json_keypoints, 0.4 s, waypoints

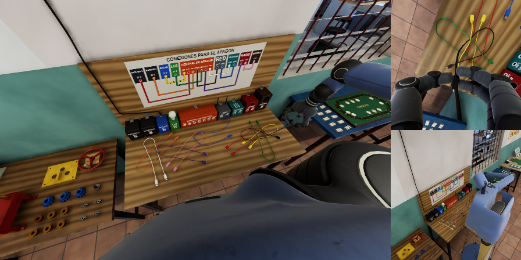R 410 -772 234, 8 0 -100, 93 35 7, 7, tips 0 -17 158, 15 9 160, -15 15 160. Base. Head -20 54. Camera 122 -36 885, 55 -20 -81, -34 -94 -1
{"arm": {"points": [400.8, -772.6, 353.9, 397.8, -777.0, 233.3, 422.6, -767.6, 235.3], "thumb": [0.0, -16.7, 157.5], "index": [15.2, 9.4, 160.0], "middle": [-15.2, 15.2, 159.9]}, "base": [0.0, 0.0, 0.000], "head": [-0.349, 0.944]}

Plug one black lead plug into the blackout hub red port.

{"arm": {"points": [392.3, -778.4, 474.0, 424.5, -775.0, 358.0, 434.7, -758.6, 363.1], "thumb": [0.0, -7.0, 152.5], "index": [15.2, 0.5, 155.1], "middle": [-15.2, 6.3, 155.8]}}
